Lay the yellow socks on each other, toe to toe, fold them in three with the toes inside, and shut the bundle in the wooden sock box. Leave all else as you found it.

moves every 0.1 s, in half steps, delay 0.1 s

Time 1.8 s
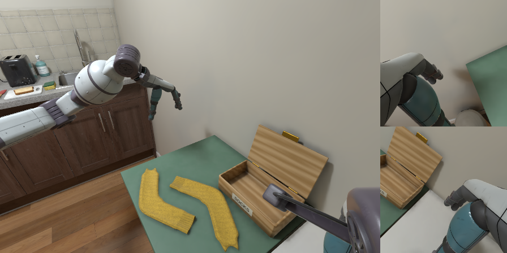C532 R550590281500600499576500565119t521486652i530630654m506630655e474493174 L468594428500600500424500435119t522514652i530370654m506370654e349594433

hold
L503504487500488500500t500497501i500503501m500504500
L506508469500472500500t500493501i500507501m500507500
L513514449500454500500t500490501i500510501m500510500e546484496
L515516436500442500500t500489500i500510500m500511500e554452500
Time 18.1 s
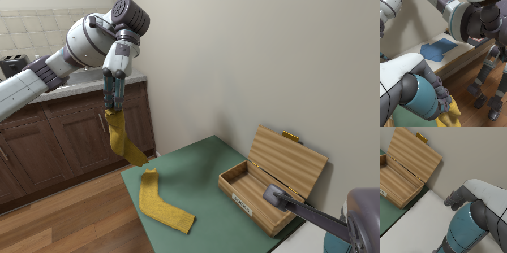C532 R550590281500600499576500565119t521486652i530630654m506630655e474492174 L440557370470595492477501597000t519451652i530442653m506439654e357551433

hold
hold
L507500502501484502500
L514500504501468502500
L515500506500460500500e460492504
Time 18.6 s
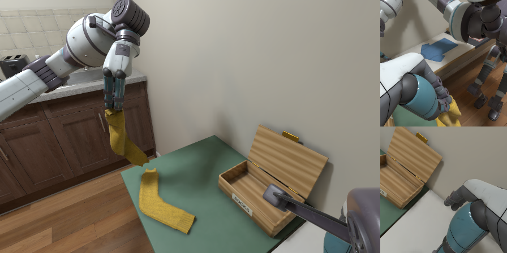C532 R550590281500600499576500565119t521486652i530630654m506630655e474492174 L440557370470595492474500596000t519451652i530442653m506439654e356551433

L514502504500462497500e457488504
L514500504502462499500
L515500503502462499500
L514502504499464498500
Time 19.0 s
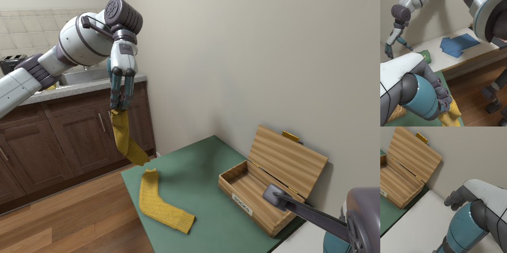C532 R549590281500600499576500565119t521486652i530630654m506630655e474493174 L443557370473595485449499586000t520451652i530442653m506440654e349549433

L511502504499470498500
L507500502499480498500
L504500499502488499500
L503500500500494500500
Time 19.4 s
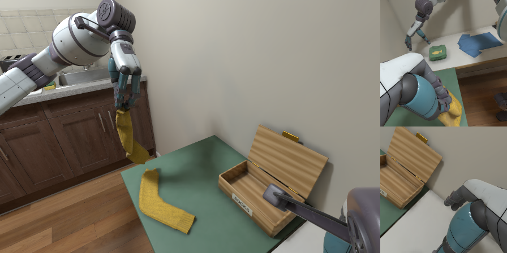C532 R549590281500600499576500565119t521486652i530630654m506630655e474493174 L446558371477595479432500574000t520451652i530442654m506440654e344549434

hold
hold
L500500500
hold
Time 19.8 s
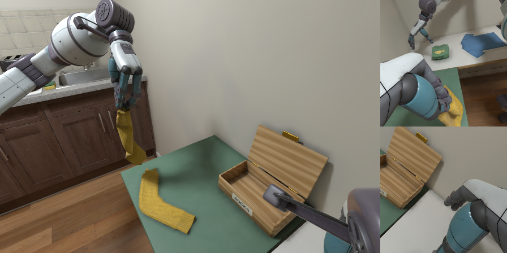C532 R550590281500600499576500565119t521486652i530630654m506630655e474493174 L446558371477595479430499572000t520451652i530442654m506440654e343549434

hold
hold
hold
hold
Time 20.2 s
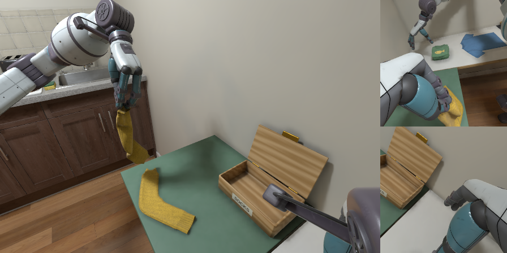C532 R550590281500600499576500565119t521486652i530630654m506630655e474493174 L446558370477595479430500572000t520451652i530442654m506440654e343549434

hold
hold
hold
hold
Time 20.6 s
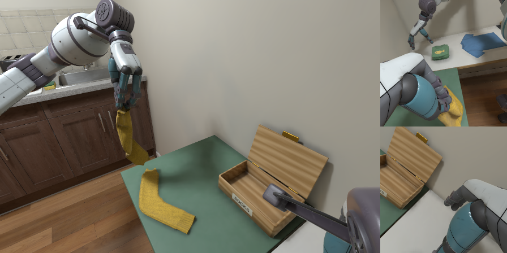C532 R550590281500600499576500565119t521486652i530630654m506630655e474493174 L446558371477595479430500572000t520451652i530442654m506440654e343549434

hold
L503510507502490499500
L508520514502482499500
L511528517500480500500e471506503
L512532511499482498500
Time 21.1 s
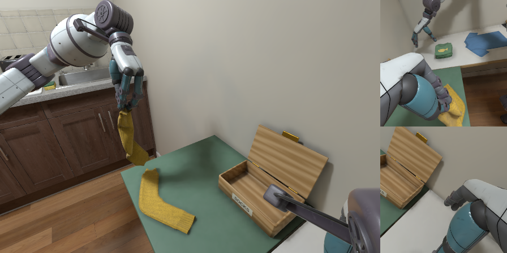C532 R550590281500600499576500565119t521486652i530630654m506630655e474493174 L447560372479595478426499567000t520451652i530442654m506440654e341550434

L511540501500488497500
L511548488502494499500
L513554474502498499500
L517558463502498499500e507512502
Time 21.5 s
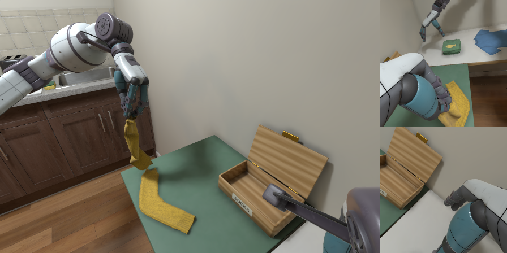C532 R549590281500600499576500565119t521486652i530630654m506630655e474493174 L449568372482595476420500561000t520450652i530442654m506440654e338552435

L519560454503498497500
L523560448505498496500
L525562444505498496500
L526562446505496496500e530510499
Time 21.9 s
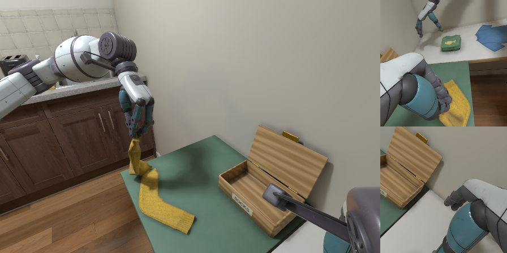C532 R549590281500600499576500565119t521486652i530630654m506630655e474493174 L453580364483596478420500560000t520450652i530442654m506440654e341555435

L527560447503496495500e532508498
L530560451505496493500e532506498
L532564451506496495500
L538562454506496495500
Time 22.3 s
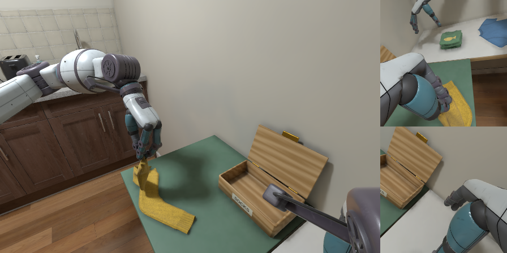C532 R549590281500600499576500565119t521486652i530630654m506630655e474493174 L459592353486597481418500558000t520450652i530442654m506440654e348557435

L538562454506496495500
L540562457508494494500e548504492
L541558459509494492500
L541556459509494492500
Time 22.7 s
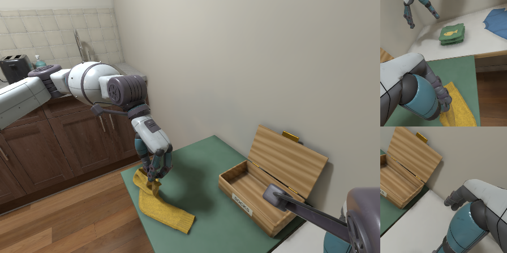C532 R550590281500600499576500565119t521486652i530630654m506630655e474492174 L467605344489598485417499555000t520451652i530442654m506440654e359559433

L541552462509494492500
L541548465511494491500e554498485
L542546466512492490500
L542544466514492492500
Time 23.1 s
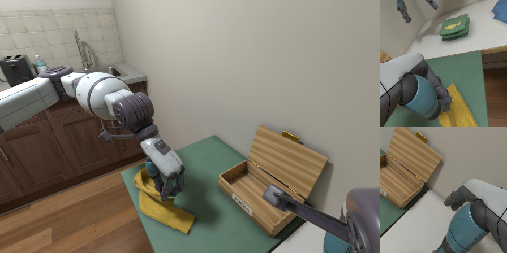C532 R550590281500600499576500565119t521486652i530630654m506630655e474492174 L476616336494599491414499552000t520451652i530442654m506440654e370559431

L541542467512494493500
L538540474509494492500
L531538481506496495500
L521536488e528516490
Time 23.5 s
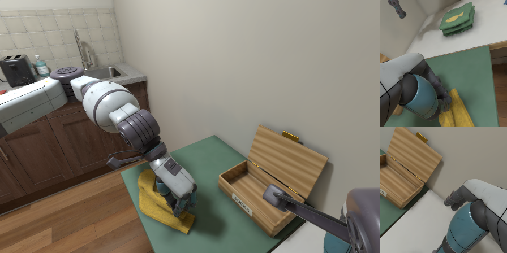C532 R550590281500600499576500565119t521486652i530630654m506630655e474492174 L484625330499600499412500548000t520451652i530442654m506440654e382561427

L512522493e515508496
L504508499e504502499
hold
hold
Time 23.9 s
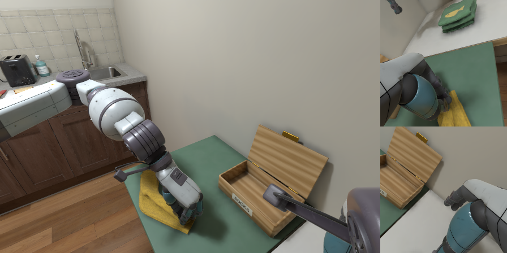C532 R550590281501600499576500565119t521486652i530630654m506630655e474493174 L487629329500600501412500547000t520451652i530442654m506440654e386563425

L500500500
hold
L494490505498502501500
L481470515493506503500
L469452525489510506500
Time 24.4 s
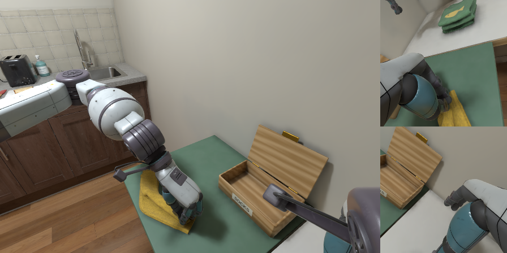C532 R550590281500600499576500565119t521486652i530630654m506630655e474493174 L487629329500600500412500548000t520451652i530442654m506440654e385562425

L462446533489514506500
L459444535489516506500e445488518
L459444535489518509500e447492517
L456442535489520509500e450496515
